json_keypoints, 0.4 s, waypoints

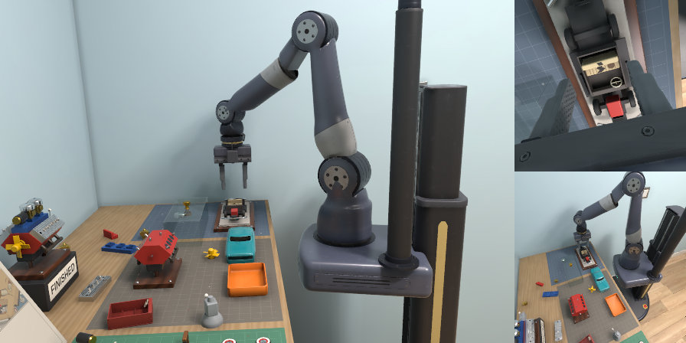R 389 -129 100, 0 0 -100, -98 -21 0, 54. Base. Camera 82 1093 426, 18 -96 -22, -98 -18 -3
{"arm": {"points": [388.9, -128.1, 220.2, 424.9, -120.7, 100.1, 352.7, -136.4, 100.2]}, "base": [0.0, 0.0, 0.000]}

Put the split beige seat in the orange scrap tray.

{"arm": {"points": [389.1, -128.5, 179.6, 425.2, -121.1, 59.5, 353.0, -136.8, 59.6]}, "base": [0.0, 0.1, 0.000]}
